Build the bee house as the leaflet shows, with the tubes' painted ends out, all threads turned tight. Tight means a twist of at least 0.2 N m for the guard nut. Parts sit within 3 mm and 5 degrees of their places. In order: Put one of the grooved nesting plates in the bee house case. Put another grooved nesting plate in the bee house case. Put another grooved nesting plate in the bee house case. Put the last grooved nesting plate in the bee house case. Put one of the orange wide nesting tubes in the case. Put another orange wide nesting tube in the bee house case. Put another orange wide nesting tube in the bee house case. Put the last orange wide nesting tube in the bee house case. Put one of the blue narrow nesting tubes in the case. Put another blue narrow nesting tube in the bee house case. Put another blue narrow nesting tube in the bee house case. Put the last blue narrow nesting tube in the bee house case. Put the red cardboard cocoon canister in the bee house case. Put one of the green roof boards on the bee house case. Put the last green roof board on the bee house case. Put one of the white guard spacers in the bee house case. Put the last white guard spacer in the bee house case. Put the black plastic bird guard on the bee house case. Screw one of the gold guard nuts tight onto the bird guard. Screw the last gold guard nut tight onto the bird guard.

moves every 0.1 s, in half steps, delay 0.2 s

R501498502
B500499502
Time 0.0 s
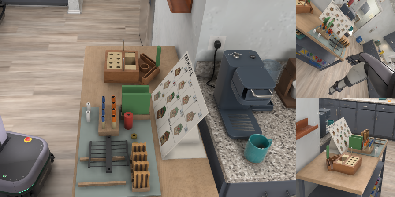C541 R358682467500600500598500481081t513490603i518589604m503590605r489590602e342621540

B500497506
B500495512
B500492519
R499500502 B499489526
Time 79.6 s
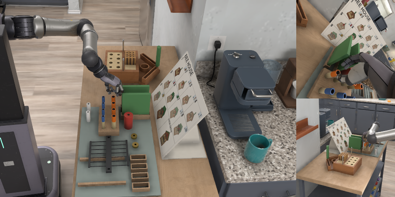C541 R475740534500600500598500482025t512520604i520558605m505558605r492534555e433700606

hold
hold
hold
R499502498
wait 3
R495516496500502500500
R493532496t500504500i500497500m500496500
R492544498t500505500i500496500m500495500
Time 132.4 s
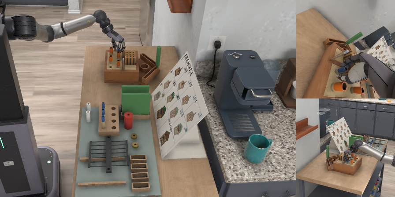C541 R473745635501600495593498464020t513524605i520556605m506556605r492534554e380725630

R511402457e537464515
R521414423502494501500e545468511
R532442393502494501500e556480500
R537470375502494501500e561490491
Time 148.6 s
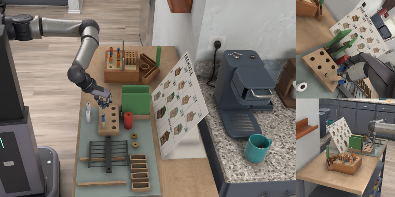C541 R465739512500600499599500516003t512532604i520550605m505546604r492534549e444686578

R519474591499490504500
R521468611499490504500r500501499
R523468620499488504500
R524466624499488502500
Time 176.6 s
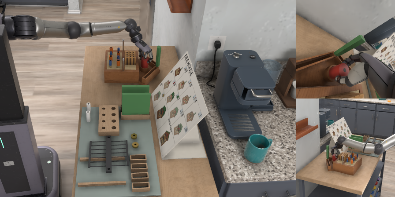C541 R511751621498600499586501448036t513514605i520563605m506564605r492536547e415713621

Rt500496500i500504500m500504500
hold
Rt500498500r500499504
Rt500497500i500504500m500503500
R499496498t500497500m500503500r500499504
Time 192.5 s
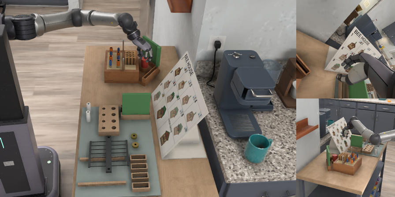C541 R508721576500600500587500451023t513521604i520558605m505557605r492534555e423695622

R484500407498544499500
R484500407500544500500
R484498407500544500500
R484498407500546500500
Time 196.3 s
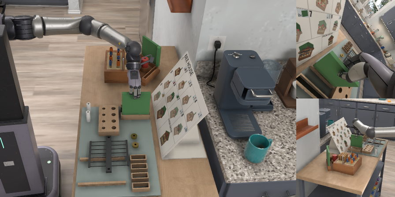C541 R500733526500600500510500400007t513529604i520549605m505549605r492534553e439692598

R497482497r500500498
hold
Rr500500498
hold
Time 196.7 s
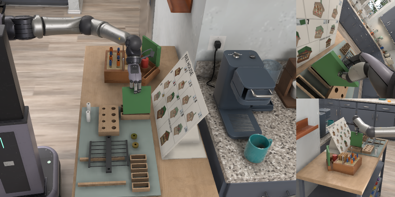C541 R500728526500600500510500400007t513529604i520549605m506548605r492534551e439691598

hold
Ri499494498r500501498
hold
hold
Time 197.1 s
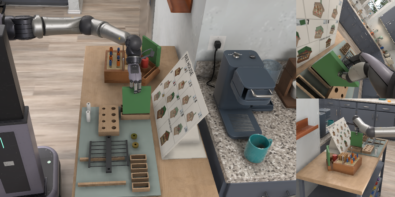C541 R500728526500600500510500400007t513529604i520549605m506548605r492534549e439691598

hold
R498484501498496499500r500501499
R499468510496488499500
R502458534494478498500
R504458564492472498500
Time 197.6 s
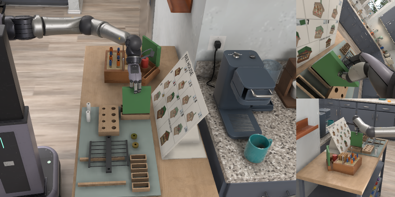C541 R500727526500600500510500400007t513529604i520549605m506548605r492535547e439691598

R509472595492468500500
R512484614490466499500
R513494623490464499500e453530565
R513498625490464497500e453528561
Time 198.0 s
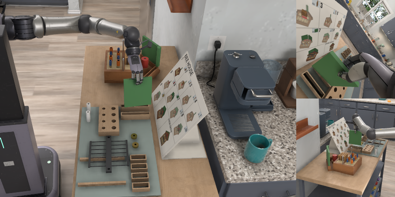C541 R502721536501600495525495403007t513529604i520549605m506548605r492536546e435693605

R513498625492464498500e450528554
R513500625492464498500e452522548
R515498625493464496500e454520543
R515498625491466495500e455516539
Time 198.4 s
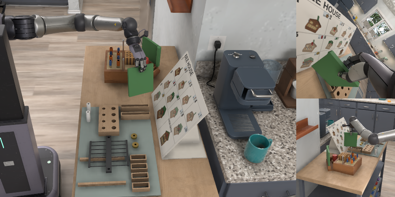C541 R505720560504599489547489412007t513529604i520549605m506548605r492536546e424699619

R514498627492466493500e459516534
R512498627492464493500e462514528
R513498625493464494500e466512523
R511500622493464494500e471510519
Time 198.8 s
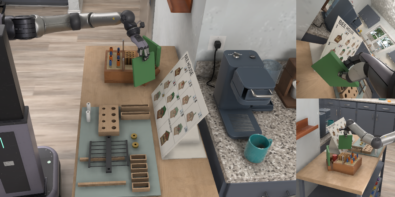C541 R508720580509599485562483423007t513529604i520549605m506548605r492536546e418701624

R511512610493466494500
R508524592493468494500
R504532557495474494500
R500534527497482495500
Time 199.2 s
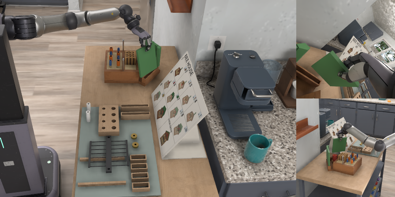C541 R510721601515597484576478439007t513529604i520549605m506548605r492536546e412703628

R498526506
R498514499501496498500
hold
hold
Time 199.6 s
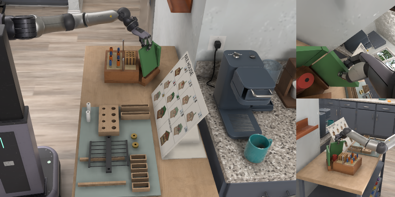C541 R511726609520596483582474450007t513529604i520549605m506548605r492536546e408706630

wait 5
R499496498
hold
hold
R497496497
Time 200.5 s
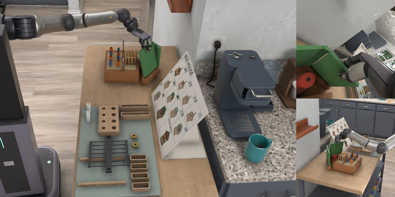C541 R511727610520597484583474450007t513529604i520549605m506548605r492536546e408706630

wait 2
R497504497499498498500
R497508497
R491508502497498497500e497518495
R491504502500500500500
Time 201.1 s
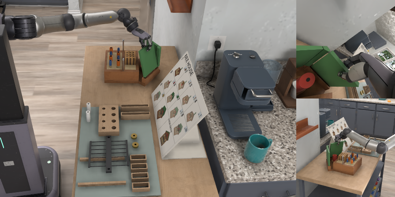C541 R511727610521596484583474450007t513529604i520549605m506548605r492536546e408706630

R504500493507500511500
R522496482515500521500
R538496472519500529500
R540498470519500529500
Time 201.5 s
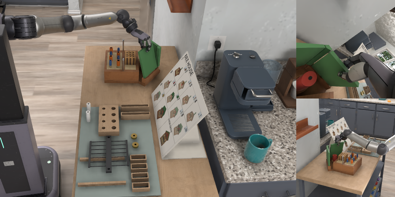C541 R511728610520597484583474451007t513529604i520549605m506548605r492536546e407708629

R533502474515500525500
R523502480513500519500
hold
R504500493505500506500
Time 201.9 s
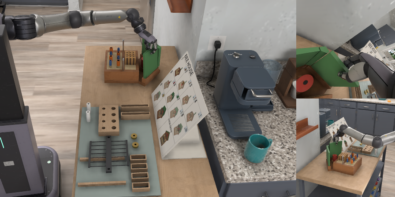C541 R517729606504600494586494449007t513529604i520549605m506548605r492536546e420698624

hold
R497498497500500500500
hold
hold
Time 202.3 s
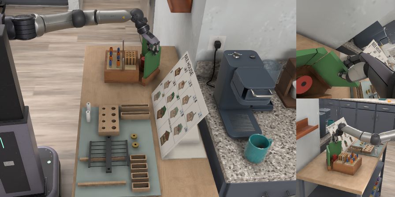C541 R519729605498600497586500449007t513529604i520549605m506548605r492536546e423695621

R497512497502500501500
R497528497t501511497i499496499m499494497
R497534497t500504499i500499500m500498499
R497526497t500499500i500501500m500501500e502518492
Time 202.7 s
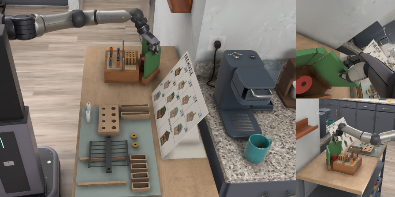C541 R519729605499600497586500449007t513529604i520549605m506548605r492536546e423696621

Rt500498500i500502500m500502500
R495504496t500497500i500503500m500503500
R497500497t500496500i500504500m500504500
Rt500494500i500506500m500507500r500499504
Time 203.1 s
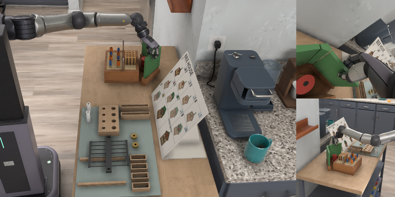C541 R519735605498600498586500449011t513527605i520550605m505550605r492536546e423698621

Rt500496500r500499505
Rr500500506
Rr500499505
Rr500499504
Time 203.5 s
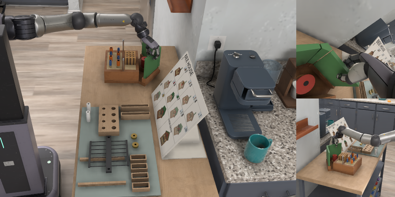C541 R519735605498600498586500449022t513522605i520556605m505557605r492535550e423698621

hold
hold
R497488497
R497472497
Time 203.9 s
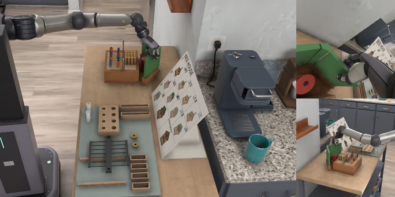C541 R519735605498600498586500449023t513521605i520557605m505558605r492534555e423698621

R497458497
R497454497
R497466497
R497480497
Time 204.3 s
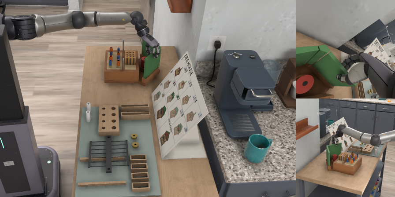C541 R519731605498600498586500449023t513521605i520557605m505558605r492534555e423697621

hold
hold
hold
Ri500501501
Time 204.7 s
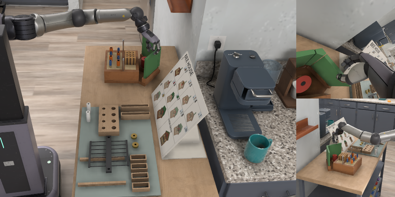C541 R519727605498600498586500449023t513521605i520557605m505558605r492534555e424694621

Rt500495501i500507502m500503501r500499502
Rt500485502i499518502m500512502r500497515
Rt500475500i498523500m499523501r498514538
Rt500473498i497522498m498527499r497542545
Ri498516497m498520498r497556532
Rm499512498r500540512
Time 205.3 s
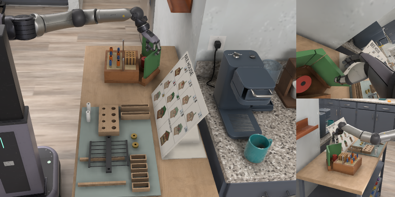C541 R519727605498600498586500449050t513509606i520573607m505569607r492531571e424694621

Rr501519500
Rr501509498
R497494495500498500500t500502501i500498501m500498500r500504499
R498478493501494498500r500502499
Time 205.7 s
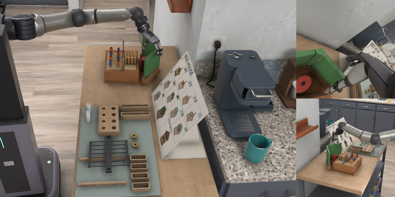C541 R519727605498600498586500449081t513490603i518589604m504589605r490583604e423694621

R496468478502490499500t500510501i500495501m500494500r500495499
R493474446502482499500t500512501i500488501m500488500r500489500e508492494
R491492410502476501500t500512500i500488500m500488500r500489500e512496487
R491516385500474500500t500510500i500490500m500488500r500488500e516500482
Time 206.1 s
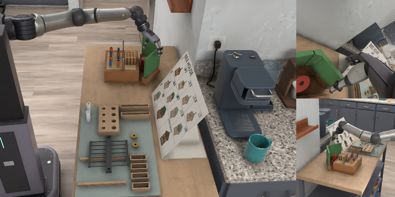C541 R519724604499600498587500451080t513493604i518586605m504587605r490586602e423693621

R485530376500474500500t500510499i500491499m500488500r500489500e519500479
R470538376500476500500t500513500i500489500m500488500r500488500
R452538381500476500500t500512500i500489500m500488500r500488500
R431536390500476500500t500501500i500499500m499500500r500495500
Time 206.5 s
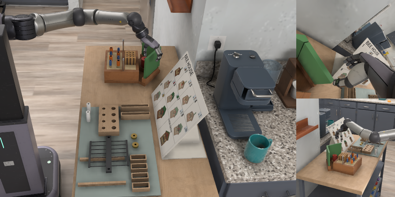C541 R517726587499600499593500464052t513507605i518572606m504572605r490572602e425693619

R415532400500474500500t500505499i500497499m500499499r500495500
R404530411500472500500t500503500i500495500m500496500e503498497
R395528417500470500500t500503500i500495500m500495500e507504492
R391526424500470500500t500502500i500496500m500496500
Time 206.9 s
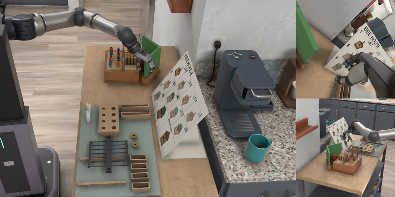C541 R507732568500600499598500479037t513516604i518565605m503565605r490562602e427691618

R386524428500470500500t500504500m500499500
R384522434500472500500t500499500
R381522437500472500500t500502500i500498500m500499500
R381520437501474502500t500499500i500500501
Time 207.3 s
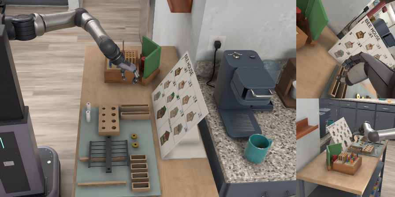C541 R487737553500600499600500498026t513521604i518559605m503560605r490560602e429691615

R380520439501474502500
R380520439501474502500i500501500
R382524440500474500500
R389530444500476500500
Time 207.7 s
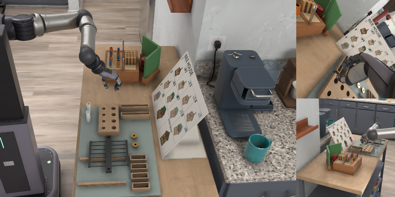C541 R469741544500600500599500512026t513520604i518559606m503559605r490560602e433691610

R406538451502476501500
R438542469501482502500
R468540482501486502500
hold
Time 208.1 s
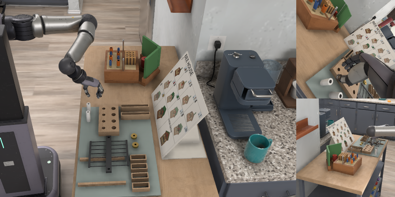C541 R450746535501600500596499526026t513520604i518559605m503559605r490560602e440689596

R495512496
hold
hold
hold
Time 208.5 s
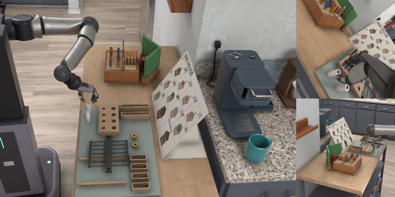C541 R446751533500600500595500532026t513520604i518559605m503559605r490560602e442689590

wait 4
R499502498
hold
hold
hold
R498514499
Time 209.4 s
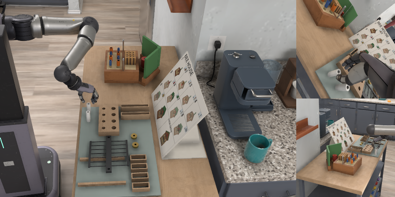C541 R446751533500600500595500532026t513520604i518559605m503559605r490560602e442689590

R499528498498500499500t500504500i500496500m500496500r500495500
R499538498i500495500
R499538498t500505500i500495500m500495500r500495500
R499526498t500504500i500495500m500495500r500494500
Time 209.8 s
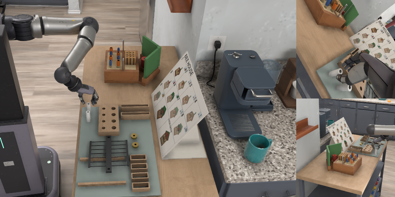C541 R446755533500600500595500532021t513522604i518556605m503556605r490556602e442689589

Rt500504500i500495500m500495500r500495500
Rt500504500i500495500m500495500r500494500
Rt500499500i500499500m500495500r500494500
Rm500495500r500494500
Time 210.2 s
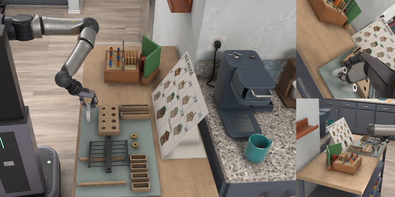C541 R446758533500600499595500532013t513526605i518552606m503551605r490550602e442689588

R499498498t500505499i500496499m500500499
R499488498t501511497i500493498m500500499
R498474499i500494498
R498464499t501511497i499494498m500498499
